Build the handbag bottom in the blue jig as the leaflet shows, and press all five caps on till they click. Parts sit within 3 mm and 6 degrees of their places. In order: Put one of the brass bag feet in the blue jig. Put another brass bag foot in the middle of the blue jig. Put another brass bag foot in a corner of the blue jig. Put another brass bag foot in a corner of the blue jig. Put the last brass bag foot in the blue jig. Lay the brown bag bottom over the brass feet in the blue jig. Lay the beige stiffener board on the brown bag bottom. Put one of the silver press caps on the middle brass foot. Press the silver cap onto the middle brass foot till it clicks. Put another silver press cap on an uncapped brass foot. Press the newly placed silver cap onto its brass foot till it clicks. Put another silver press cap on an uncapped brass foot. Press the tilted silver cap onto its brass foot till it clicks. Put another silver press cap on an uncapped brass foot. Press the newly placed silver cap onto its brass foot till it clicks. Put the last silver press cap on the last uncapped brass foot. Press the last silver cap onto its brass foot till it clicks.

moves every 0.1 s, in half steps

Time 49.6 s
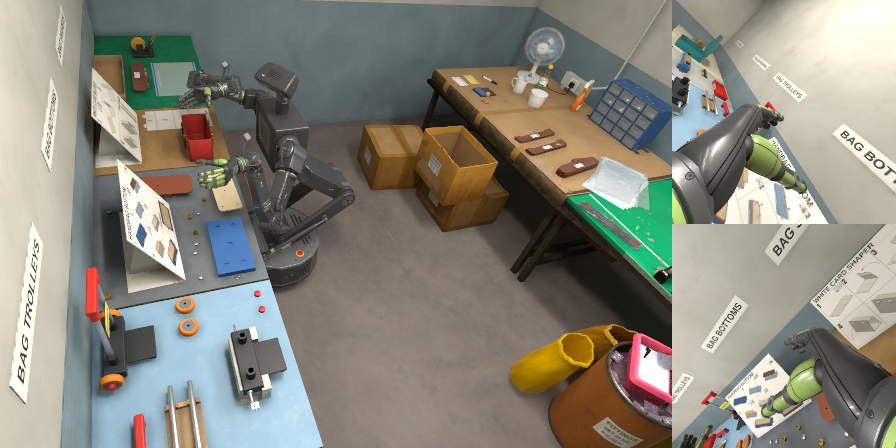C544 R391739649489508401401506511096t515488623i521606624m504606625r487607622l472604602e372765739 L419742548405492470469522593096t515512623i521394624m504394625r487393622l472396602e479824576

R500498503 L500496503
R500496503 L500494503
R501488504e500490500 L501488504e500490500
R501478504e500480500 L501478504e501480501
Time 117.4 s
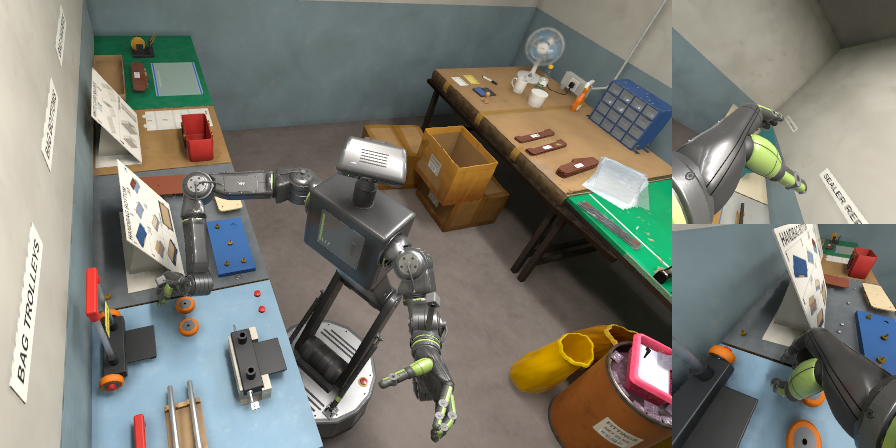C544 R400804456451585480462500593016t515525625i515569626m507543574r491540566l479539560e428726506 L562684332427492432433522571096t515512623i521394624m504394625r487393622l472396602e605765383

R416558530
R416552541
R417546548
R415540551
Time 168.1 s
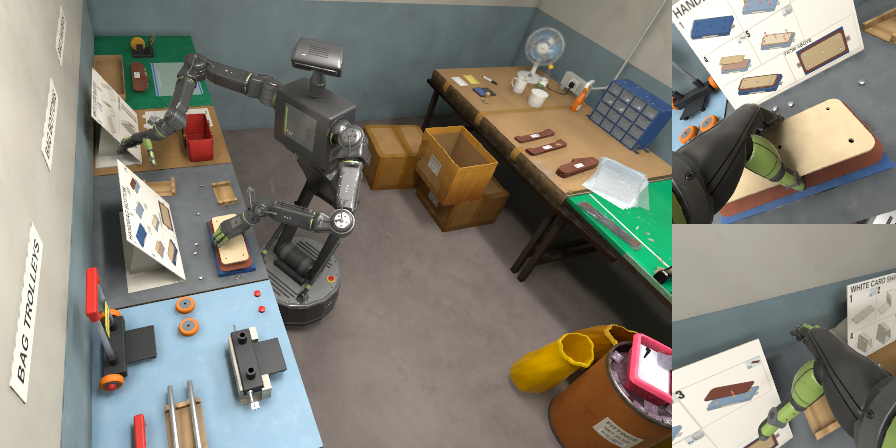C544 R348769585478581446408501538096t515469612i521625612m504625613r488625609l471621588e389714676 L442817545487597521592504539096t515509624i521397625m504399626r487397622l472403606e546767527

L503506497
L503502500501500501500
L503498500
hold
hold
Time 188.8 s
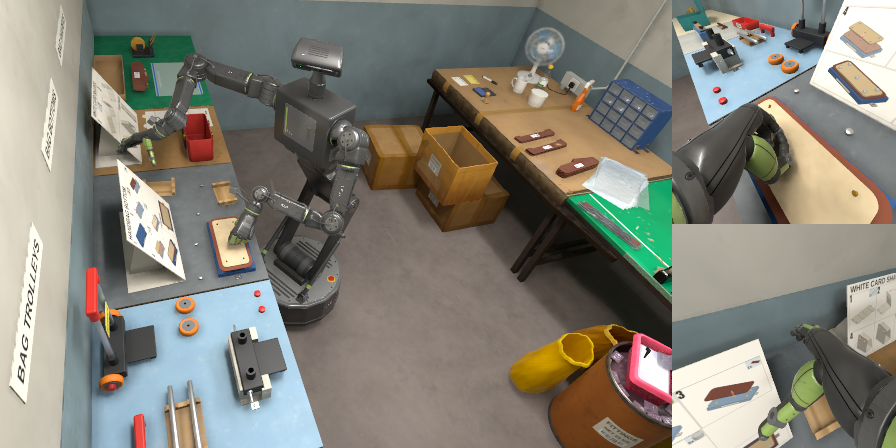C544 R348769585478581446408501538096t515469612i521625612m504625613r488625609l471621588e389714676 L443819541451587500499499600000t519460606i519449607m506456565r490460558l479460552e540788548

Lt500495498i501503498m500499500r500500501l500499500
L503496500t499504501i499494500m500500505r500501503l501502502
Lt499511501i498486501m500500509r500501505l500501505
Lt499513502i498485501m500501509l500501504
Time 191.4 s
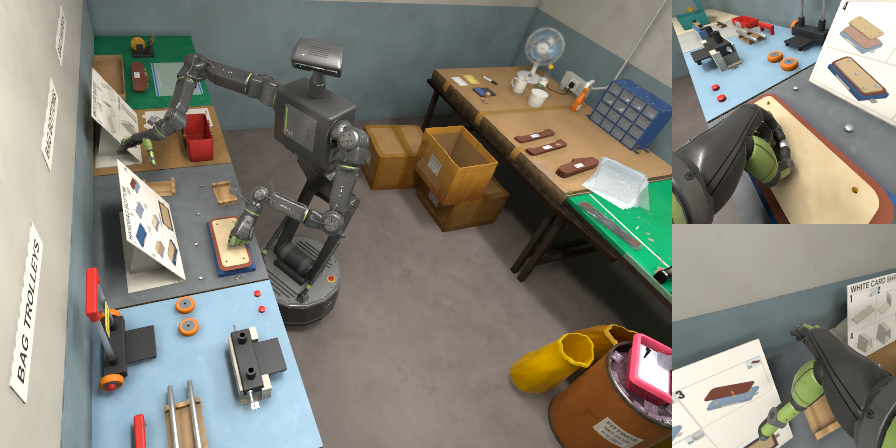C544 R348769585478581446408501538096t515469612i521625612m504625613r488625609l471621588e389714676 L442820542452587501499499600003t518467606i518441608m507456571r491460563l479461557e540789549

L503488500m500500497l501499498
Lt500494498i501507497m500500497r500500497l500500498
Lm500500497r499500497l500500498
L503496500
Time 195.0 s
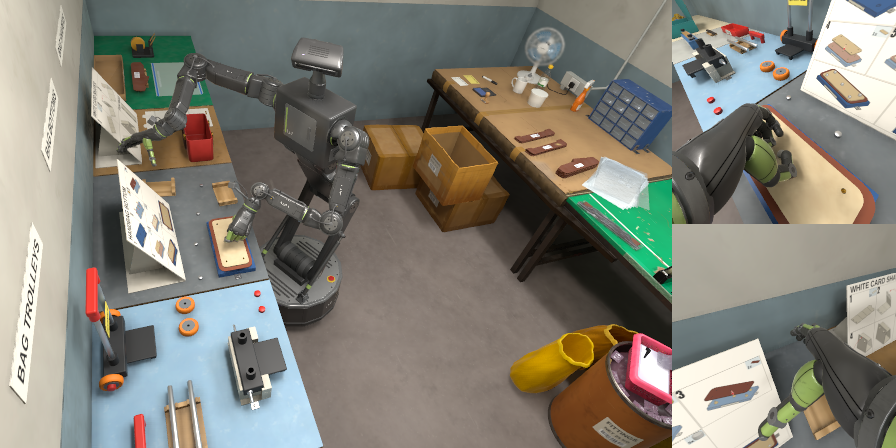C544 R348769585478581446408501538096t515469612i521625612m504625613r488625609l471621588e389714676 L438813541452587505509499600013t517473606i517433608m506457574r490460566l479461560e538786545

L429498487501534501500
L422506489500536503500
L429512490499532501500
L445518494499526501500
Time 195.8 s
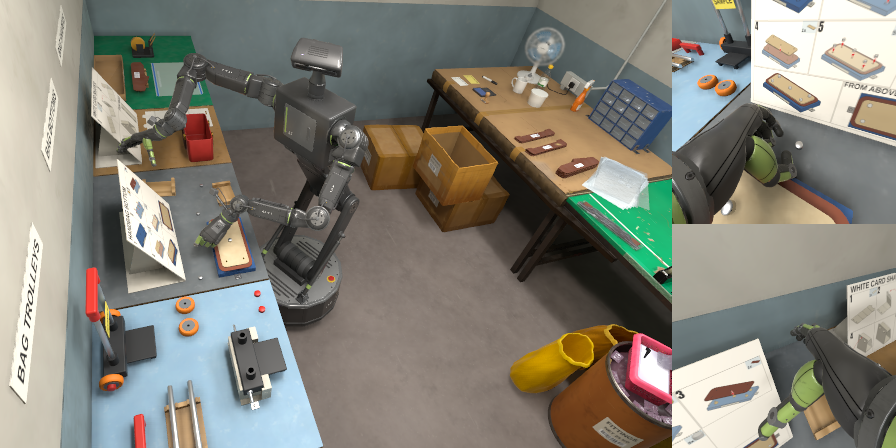C544 R348769585478581446408501538096t515469612i521625612m504625613r488625609l471621588e389714676 L416820540456587522541498591013t517473606i517433608m506457574r490460566l479461560e526780543

hold
hold
hold
hold
L492510503
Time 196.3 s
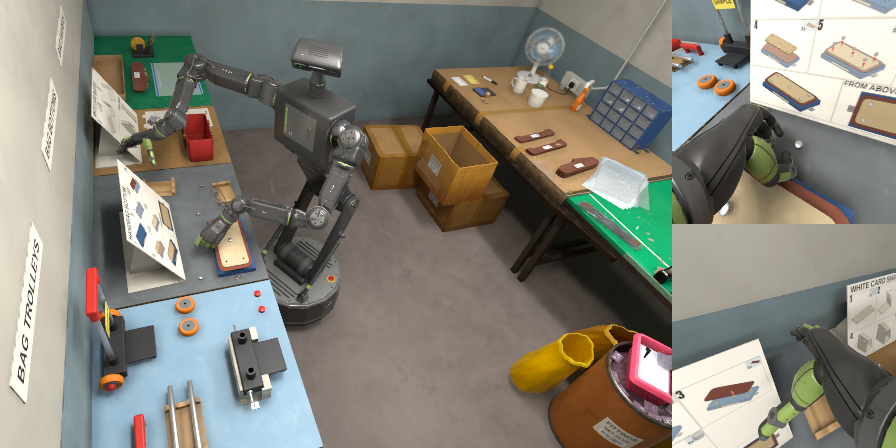C544 R348769585478581446408501538096t515469612i521625612m504625613r488625609l471621588e389714676 L416821540455587521541499591013t517473606i517433608m506457574r490460566l479461560e526780543

L479524505
L475530506
L476530505500500500500
L485528505
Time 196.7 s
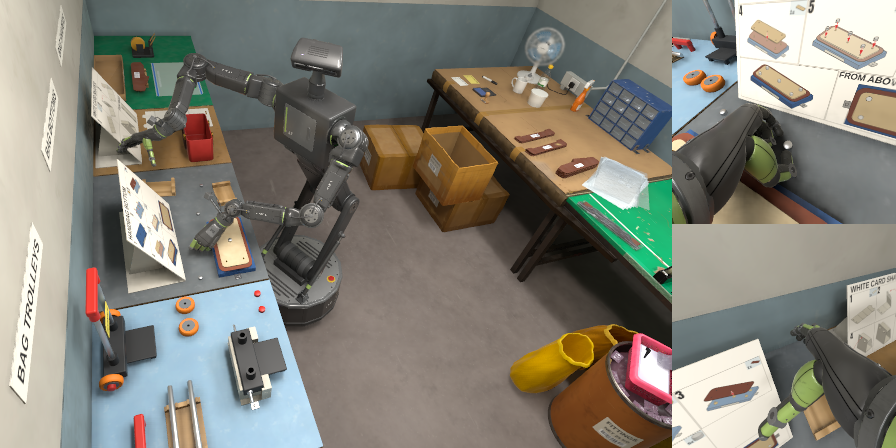C544 R348769585478581446408501538096t515469612i521625612m504625613r488625609l471621588e389714676 L410828541456587521542499591013t517473606i517433608m506457574r490460566l479461560e520781547

L492522503
L497510503500500500500
hold
hold
L503498500
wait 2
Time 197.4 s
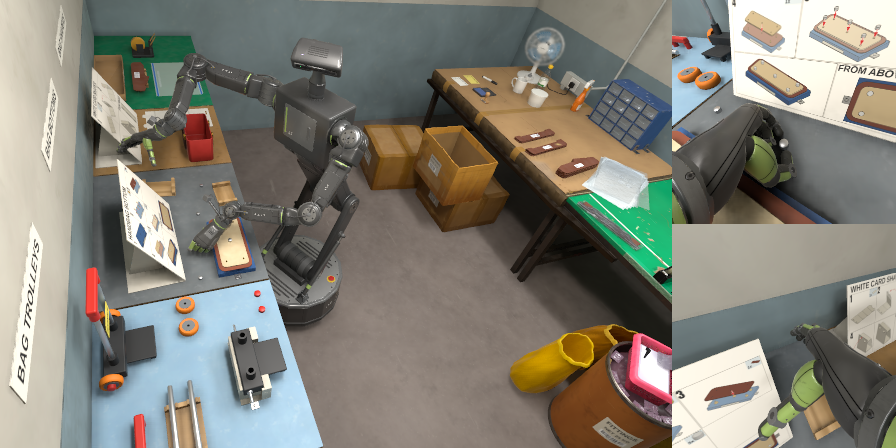C544 R348769585478581446408501538096t515469612i521625612m504625613r488625609l471621588e389714676 L409830541456587521542499591013t517473606i517433608m506457574r490460566l479461560e518781549

Lt501495500i501505500
hold
Li500505500
Lt500498500i500505500
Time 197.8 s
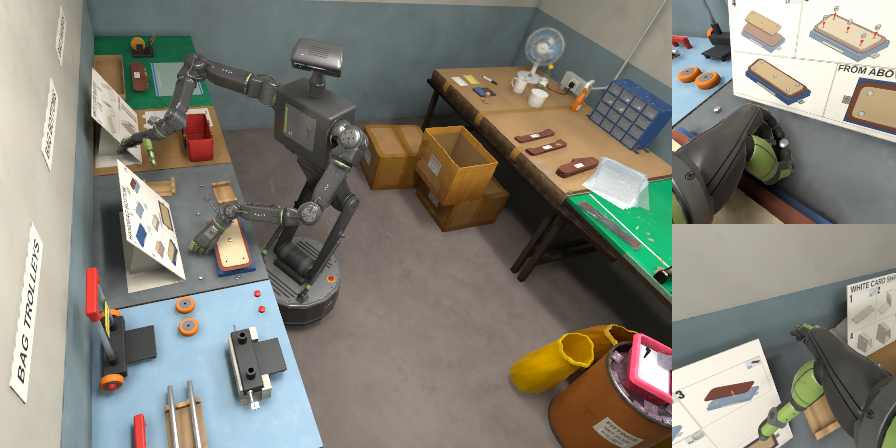C544 R348769585478581446408501538096t515469612i521625612m504625613r488625609l471621588e389714676 L409830541456587521542499591006t518469606i518437608m506457574r490460566l479461560e518781549

Li500505500
Lt500503500i501505500
Lt500504500
Lt500498499i500502498l500500499
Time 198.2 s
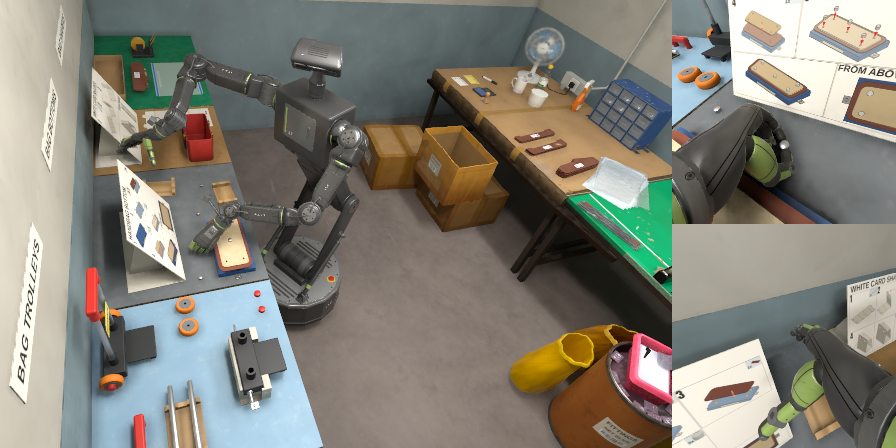C544 R348769585478581446408501538096t515469612i521625612m504625613r488625609l471621588e389714676 L409830541456587521542499591006t518471606i519442608m506457574r490460566l479461560e518781549

Lt501493498i501505497m501500497r500500497l500500497
Lt501490497i501507496l501500497
Lm500500497r500500497
Lt500493497i501508496m500500497r500500497l501499497
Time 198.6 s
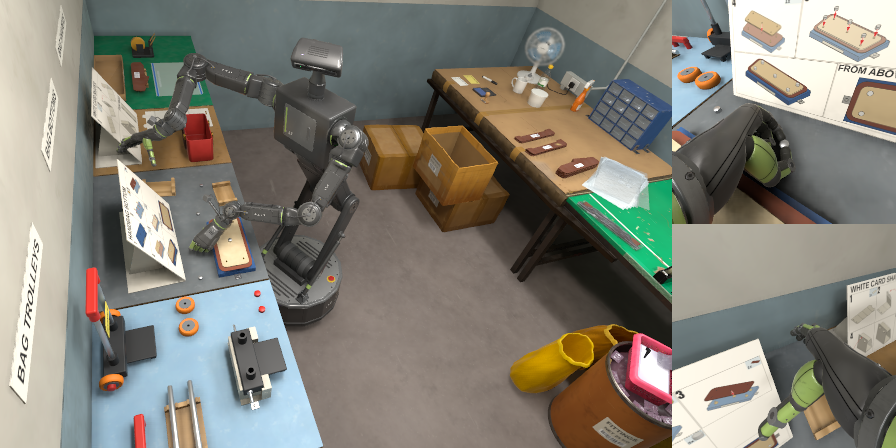C544 R348769585478581446408501538096t515469612i521625612m504625613r488625609l471621588e389714676 L409830541456587521542499591002t518467606i518442608m506457571r490460563l479461557e518781549

Lt500493497m500500497
Lm500500497r500500497
Lm500500497r500500497l500500498
L503486500
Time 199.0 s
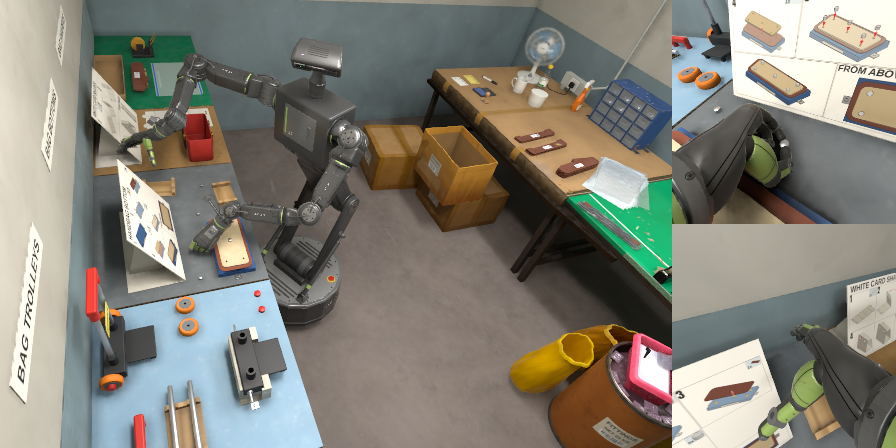C544 R348769585478581446408501538096t515469612i521625612m504625613r488625609l471621588e389714676 L409830541456587521542499591002t518467606i518442608m506457567r490460559l479460554e518781549

L503464500m500500497r500499497l500500498
L507444496500494500500
L517436491500484500500e503490486
L539444479500474500500m500499498r499499499l500499499e515496484
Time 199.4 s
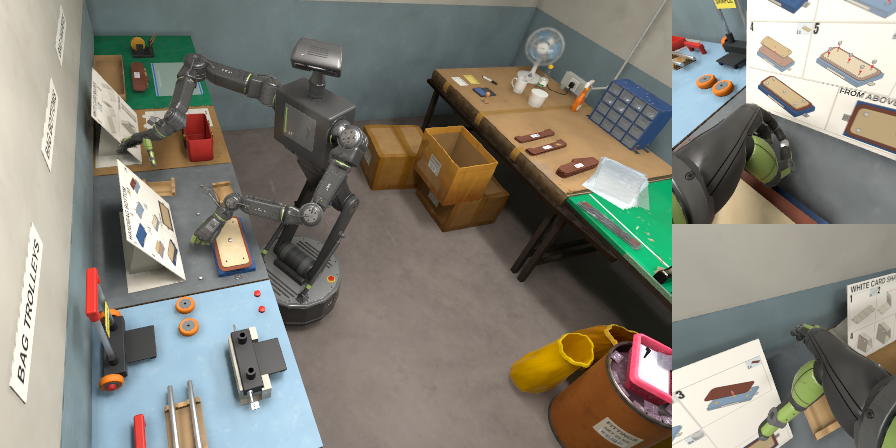C544 R348769585478581446408501538096t515469612i521625612m504625613r488625609l471621588e389714676 L411818540454587518534499594002t518467606i518442608m506457564r490459557l479460552e519780546

L567462462500466500500e538506484
L587476450500464500500e553512485
L591478446500464500500m500499499r500499499l500499499e555510486
L592480444500464500500e554508488
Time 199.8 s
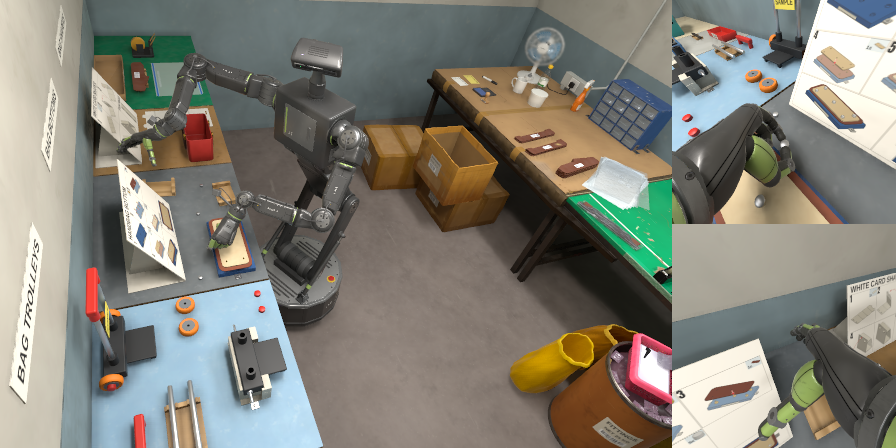C544 R348769585478581446408501538096t515469612i521625612m504625613r488625609l471621588e389714676 L429813528451587505508499600003t518467606i518442608m506455563r490458556l478458551e530782543

L592482444500464500500e554506488
L584490450500466500500e547504492
L570502459500468500500e534506499
L549516472500476500500e521508504
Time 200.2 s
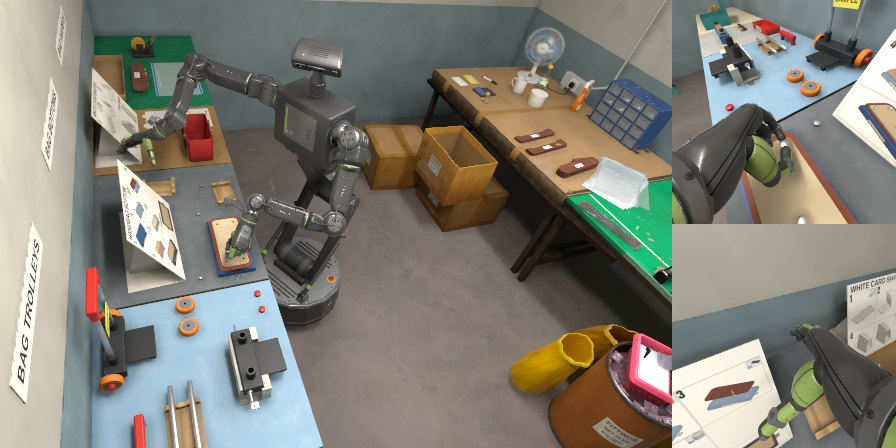C544 R348769585478581446408501538096t515469612i521625612m504625613r488625609l471621588e389714676 L445812517451587493483498599003t518467606i518442608m506455562r490458556l478458551e540783541

L527530487
L510528496
L504514499
hold
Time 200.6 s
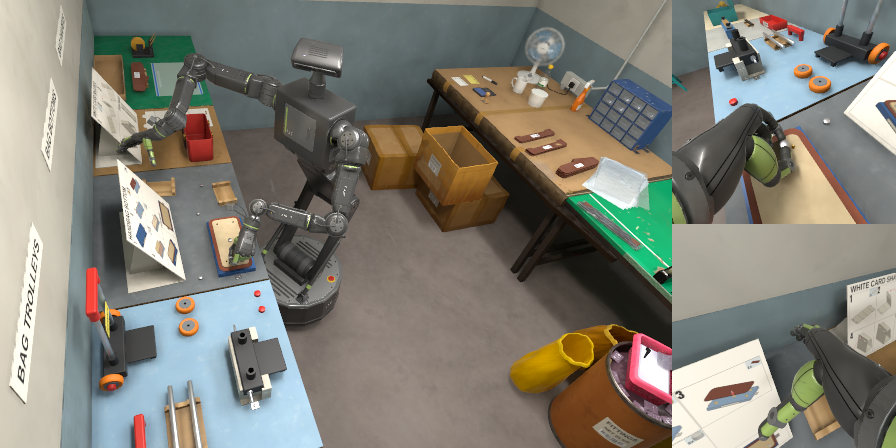C544 R348769585478581446408501538096t515469612i521625612m504625613r488625609l471621588e389714676 L447817516451587492481498598003t518467606i518442608m506455562r490458556l478458551e543784542

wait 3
L493500499
L484502499
L484504499
L490506499
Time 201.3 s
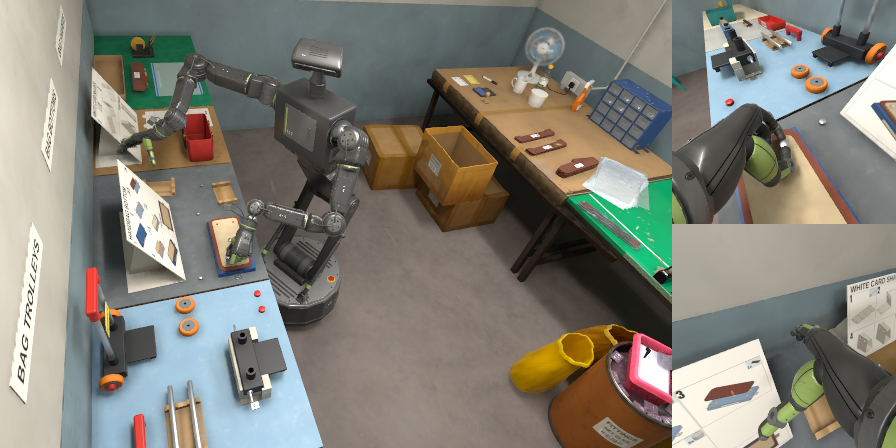C544 R348769585478581446408501538096t515469612i521625612m504625613r488625609l471621588e389714676 L444818516451587492481498598003t518467606i518442608m506455562r490458556l478458551e540784543

L497504500
L501500501500500500500
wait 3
L503498500
hold
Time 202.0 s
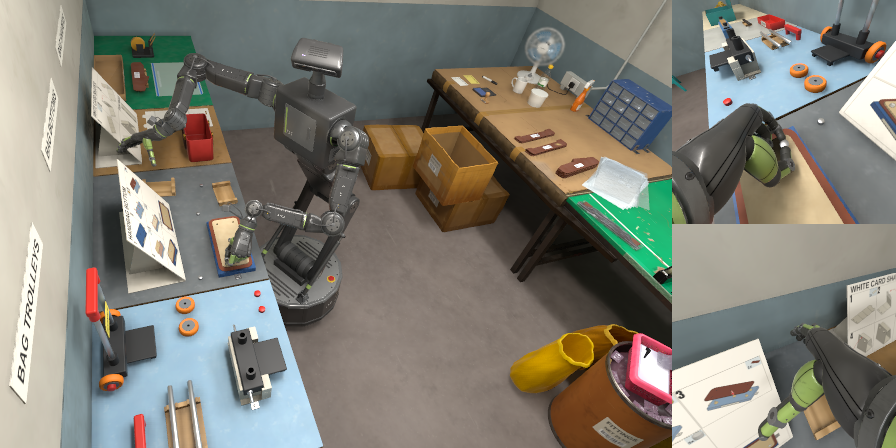C544 R348769585478581446408501538096t515469612i521625612m504625613r488625609l471621588e389714676 L444819516452587492481498598003t518467606i518442608m506455562r490458556l478458551e539785543

L504502499
L504506499
L503508500
L503506500
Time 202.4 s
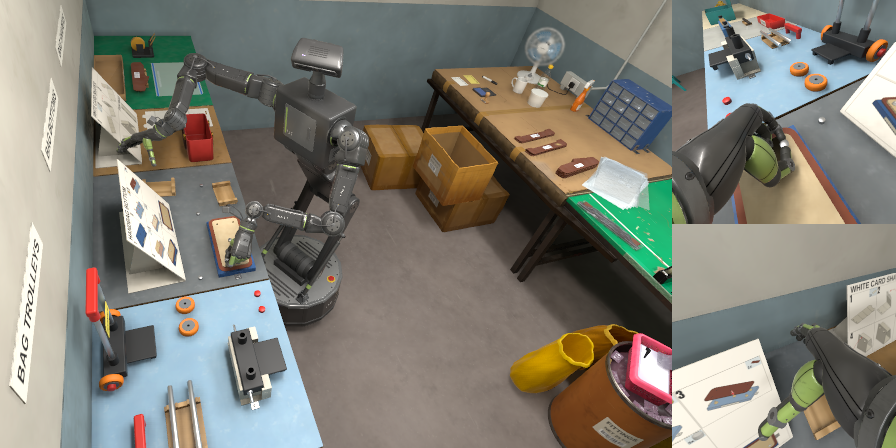C544 R348769585478581446408501538096t515469612i521625612m504625613r488625609l471621588e389714676 L444820516452587492481498598003t518467606i518442608m506455562r490458556l478458551e540785543

L503504500
L503500500
hold
hold
Lt499494497r500499500
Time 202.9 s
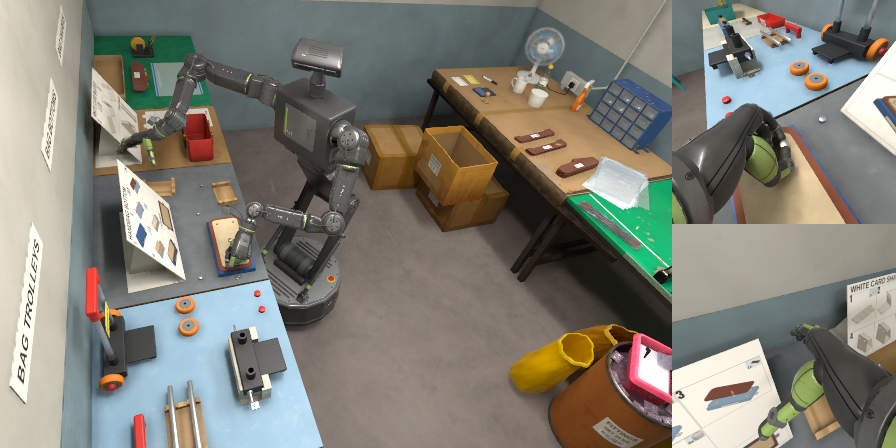C544 R348769585478581446408501538096t515469612i521625612m504625613r488625609l471621588e389714676 L444821515452587492481498598003t518467606i518442608m506455562r490458556l478458551e540785544

hold
hold
Lt500497499i501505498
Lt501500500i500501500r500501500
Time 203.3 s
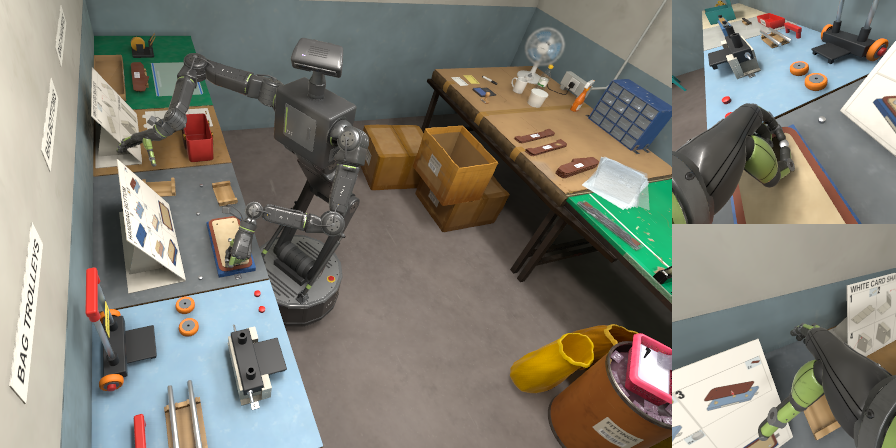C544 R348769585478581446408501538096t515469612i521625612m504625613r488625609l471621588e389714676 L444821516452587492481498598003t518467606i518442608m506455562r490457556l478458551e540785544

Lt501502500i500498500
Lt500505500i499496499
Lt500506501i500495499
Lt500504500
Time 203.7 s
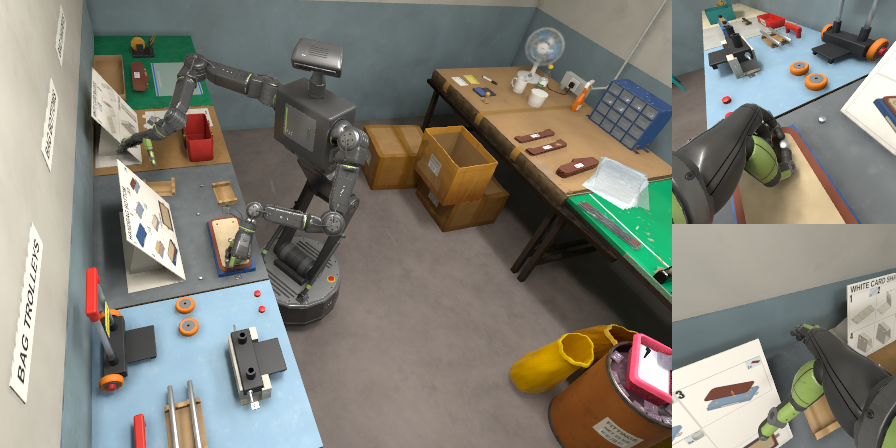C544 R348769585478581446408501538096t515469612i521625612m504625613r488625609l471621588e389714676 L444821515452587492481498598009t518471607i518438608m506455562r490458556l478458551e540785544

Lt499500500i500497500m500501505r500501504l500502504
Lm500502507l500501503
Lm500501508r500501507l501502506
Lm500500506r500501505
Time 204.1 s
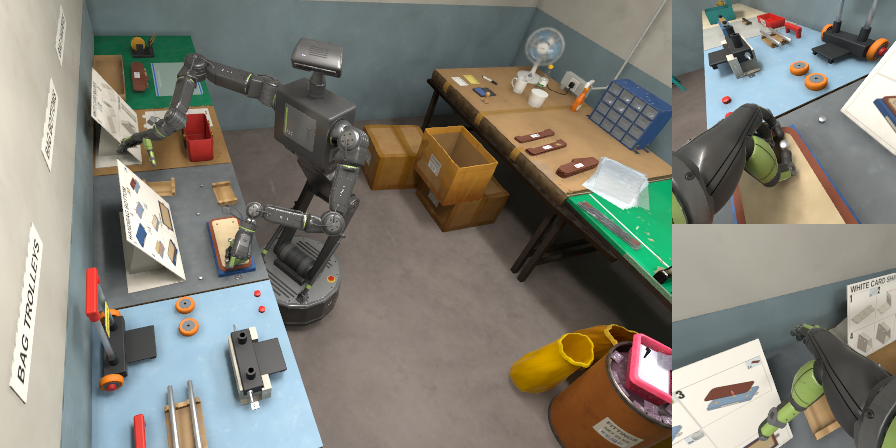C544 R348769585478581446408501538096t515469612i521625612m504625613r488625609l471621588e389714676 L444821515452587492481498598010t517471607i518435608m506457569r490459560l478460554e540785544

Lm500500505r500501505l500500503
Lr500500502l500500502
L503496500r500500502l500500502
L503492500
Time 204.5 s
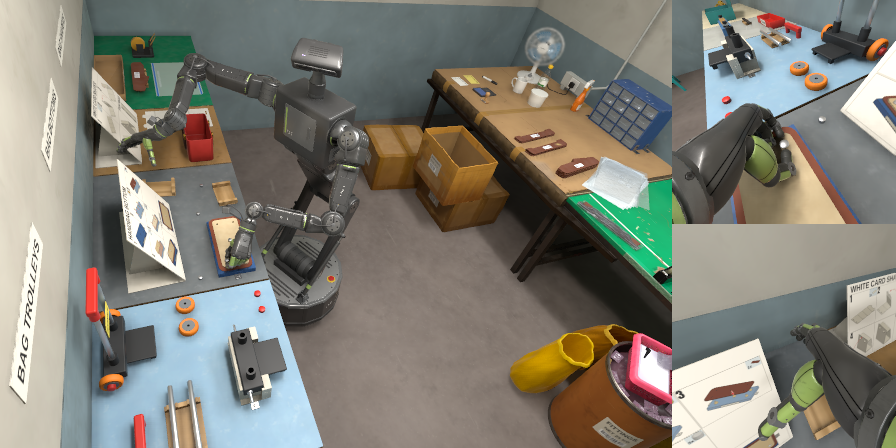C544 R348769585478581446408501538096t515469612i521625612m504625613r488625609l471621588e389714676 L444820516452587492481498598010t517471607i518435608m506457574r490460565l478460558e540785544

L503486500
L501484501
L501488501
L501492501
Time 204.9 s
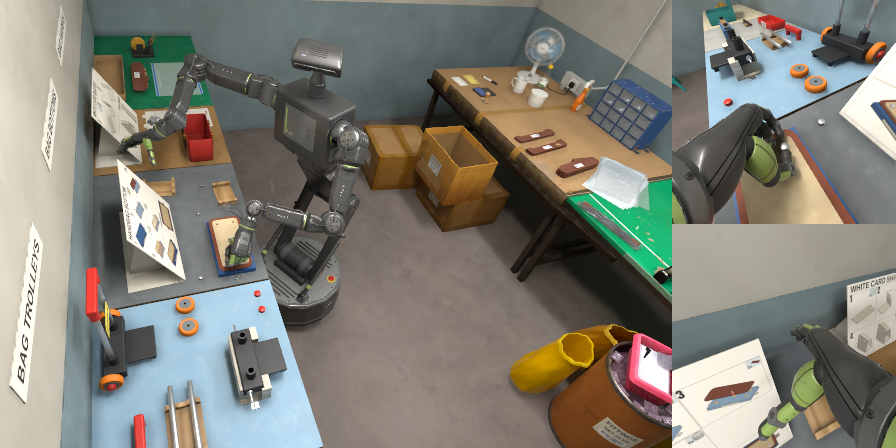C544 R348769585478581446408501538096t515469612i521625612m504625613r488625609l471621588e389714676 L444818516452587492481498598010t517471607i518435608m506457574r490460566l478461559e539785543

hold
L503496500
hold
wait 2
Lt500495500i500505500
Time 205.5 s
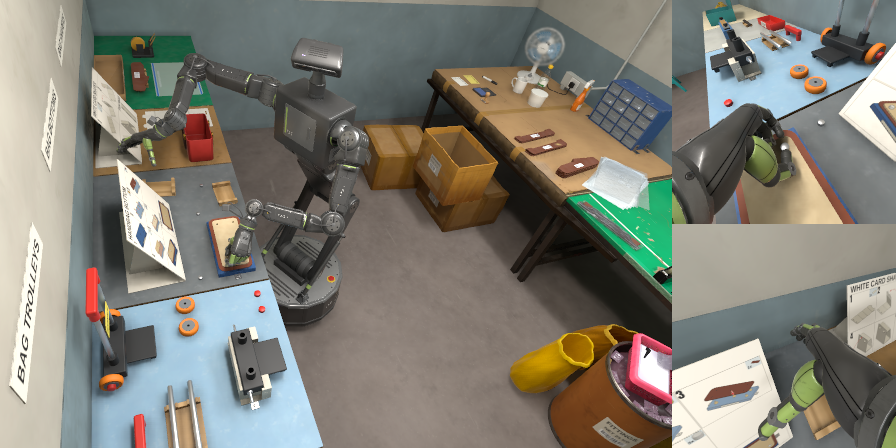C544 R348769585478581446408501538096t515469612i521625612m504625613r488625609l471621588e389714676 L444818516452587492481498598010t517471607i518435608m506457574r490460566l478461559e539785543

L503498497
Li500505500
L504498496t500498500i500505500
L503498497i500505500
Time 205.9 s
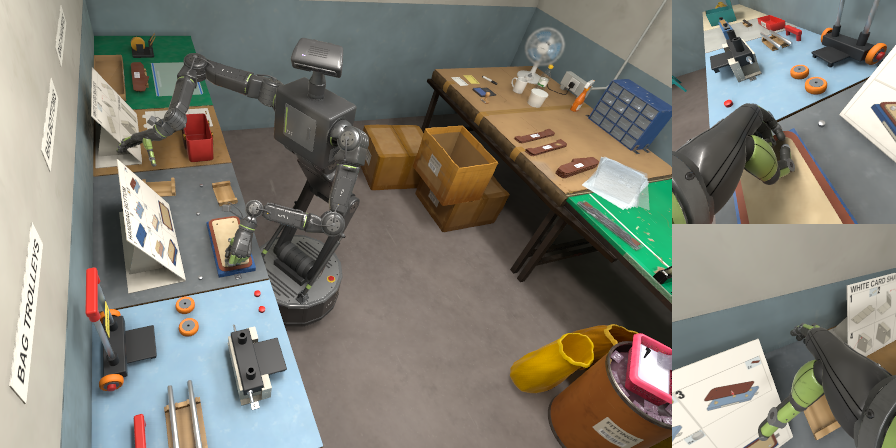C544 R348769585478581446408501538096t515469612i521625612m504625613r488625609l471621588e389714676 L444818515452587492481498598002t517466607i518442608m507457574r490460566l478461559e540784543

Lt500502500i500505500
Lt500504500i500505500
Li501505500
L503500500t500497499i500502499
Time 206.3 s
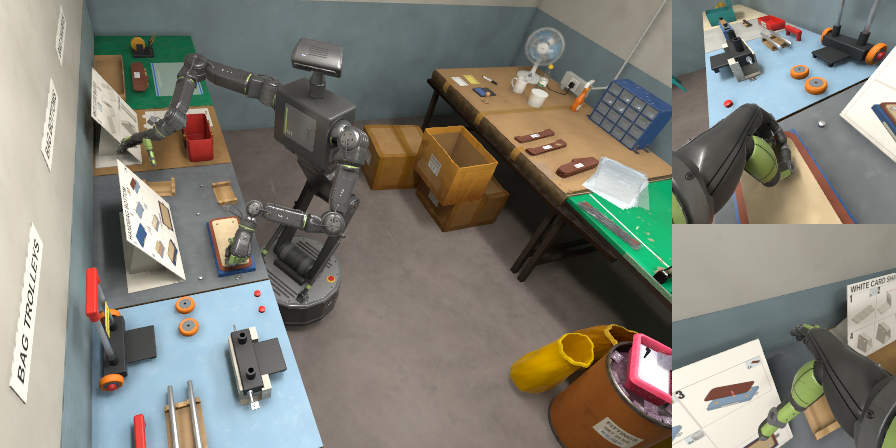C544 R348769585478581446408501538096t515469612i521625612m504625613r488625609l471621588e389714676 L444818515452587492481498598002t517469607i519447608m507457574r490460566l478461559e539784543

L503504500t500495500i500503500
L503508500
L501510501t500496500
L504514501t500496500i500501499
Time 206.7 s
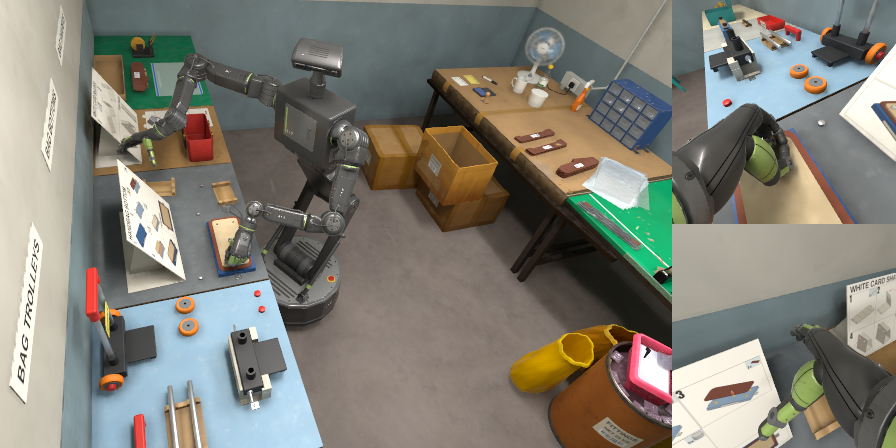C544 R348769585478581446408501538096t515469612i521625612m504625613r488625609l471621588e389714676 L443819515451587492481499598000t518463606i519449608m507457574r490460566l478461559e539785543

L506518500
L506522500t500498501e500498500
L506526500t499498502
L507528501
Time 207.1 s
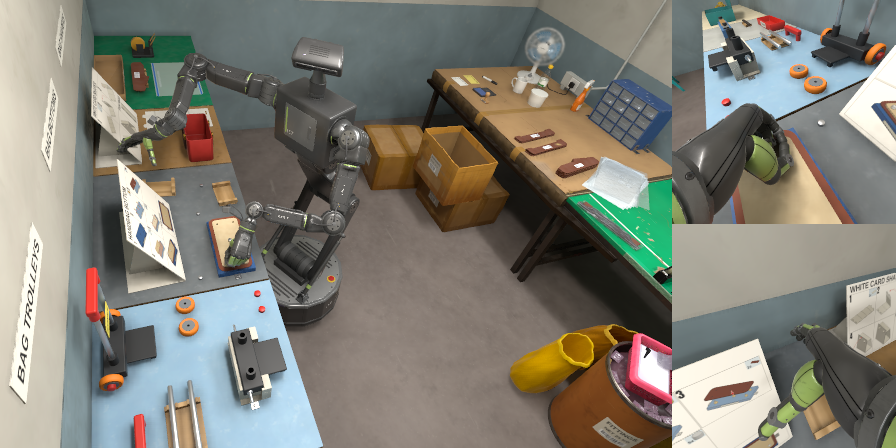C544 R348769586478581446408501538096t515469612i521625612m504625613r488625609l471621588e389714675 L443819515450586491481499598000t519461605i519449606m507457574r490460566l478461559e540784543

L507530501
L507532501
L508534500
Lt499502501i500499501
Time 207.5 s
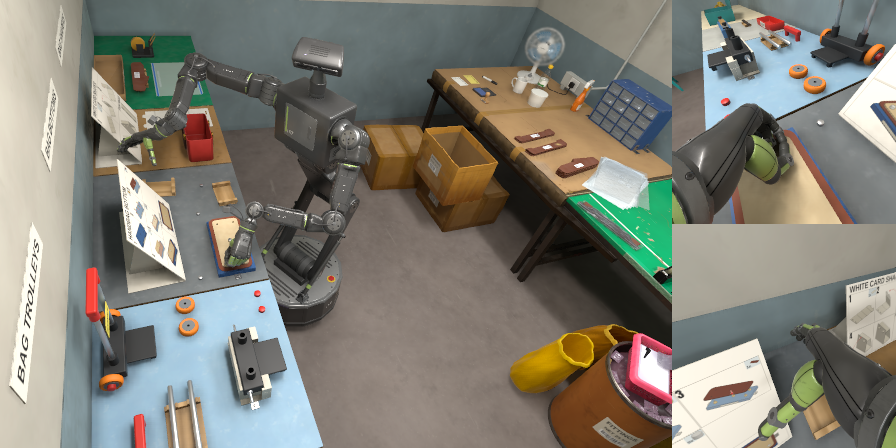C544 R348769586478581446408501538096t515469612i521625612m504625613r488625609l471621588e389714675 L443819515450586491481499598000t519460605i519449606m507457574r490460566l478461559e540784543

Lt499499500i500502500m500500499r500500499
Lt499496499i501504499m500500497r500500497l501500497
L507530501t499494499i501505499
L507522501m500500497r500500497
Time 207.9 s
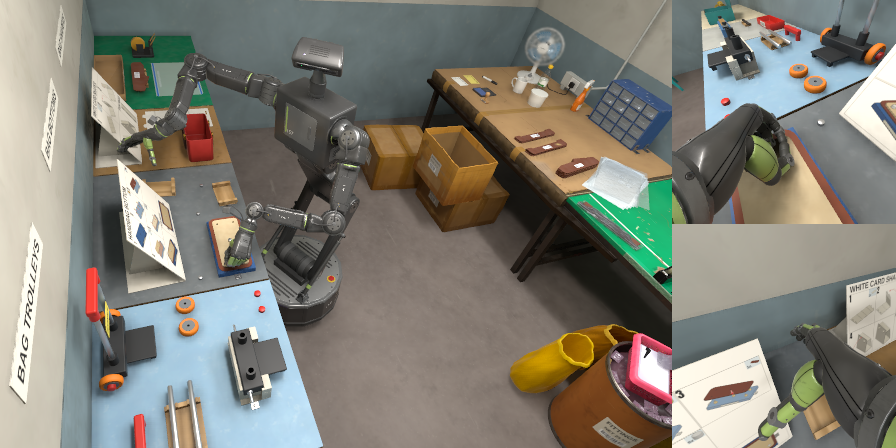C544 R348769586478581446408501538096t515469612i521625612m504625613r488625609l471621588e389714675 L443820515450586492481499598000t520461603i520449605m507457571r490460563l479460557e540784543

L507512501m500500497r500500497l500500498
L504504501m500500497l500500498
L503498500i500505498m500500497r500500497l500499498
L504496501m500500497r500500497l501499498
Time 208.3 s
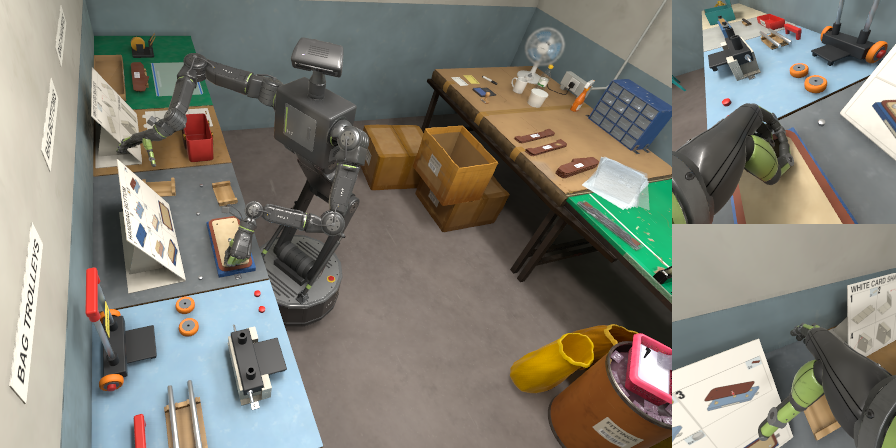C544 R348769585478581446408501538096t515469612i521625612m504625613r488625609l471621588e389714675 L443819515452587492481498598000t519461605i520450607m507457567r490460560l479460554e539784543

L504498501t499494497i500506497m500500497l500499498
Lt500493497m500500497r500499498l500499498
Lr499499498l500499498
Lm500499498l500499498
Li501506497r499499499
